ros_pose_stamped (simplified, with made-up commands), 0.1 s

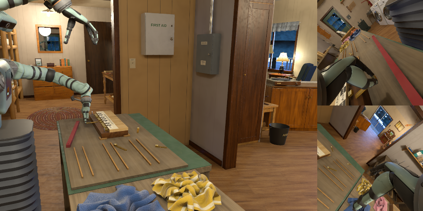R 379 -412 521, 0 0 -100, 100 0 0, 81, tips 13 -10 103, 18 89 104, 3 90 105. L 449 143 59, -6 0 -100, 0 100 0, 2, tips 13 -29 105, 13 -50 106, 5 -37 56. Base. Camera 256 -1380 506, 40 89 -23, 91 -40 1
right_pose: {position: {x: 0.3791, y: -0.4121, z: 0.5206}, orientation: {x: -0.708, y: -0.707, z: 0.000, w: 0.002}}
right_gripper: {position: 0.0806}
right_thumb: {thumb_x: 0.0126, thumb_y: -0.0103, thumb_z: 0.1033}
right_index: {index_x: 0.0178, index_y: 0.0890, index_z: 0.1043}
right_middle: {middle_x: 0.0034, middle_y: 0.0896, middle_z: 0.1053}
left_pose: {position: {x: 0.4493, y: 0.1432, z: 0.0595}, orientation: {x: -0.002, y: -1.000, z: -0.002, w: 0.030}}
left_gripper: {position: 0.0016}
left_thumb: {thumb_x: 0.0128, thumb_y: -0.0293, thumb_z: 0.1046}
left_index: {index_x: 0.0131, index_y: -0.0496, index_z: 0.1057}
left_middle: {middle_x: 0.0050, middle_y: -0.0373, middle_z: 0.0556}
base: {forward: 0.0000, left: 0.0000, turn_left: 0.000}

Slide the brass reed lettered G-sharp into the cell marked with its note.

right_pose: {position: {x: 0.3793, y: -0.4123, z: 0.5205}, orientation: {x: -0.708, y: -0.707, z: 0.000, w: 0.002}}
left_pose: {position: {x: 0.4507, y: 0.1438, z: 0.0597}, orientation: {x: -0.002, y: -1.000, z: -0.002, w: 0.030}}
left_gripper: {position: 0.0000}
left_thumb: {thumb_x: 0.0133, thumb_y: -0.0365, thumb_z: 0.1026}
left_index: {index_x: 0.0141, index_y: -0.0427, index_z: 0.1037}
left_middle: {middle_x: 0.0049, middle_y: -0.0373, middle_z: 0.0554}
base: {forward: 0.0000, left: -0.0001, turn_left: 0.000}
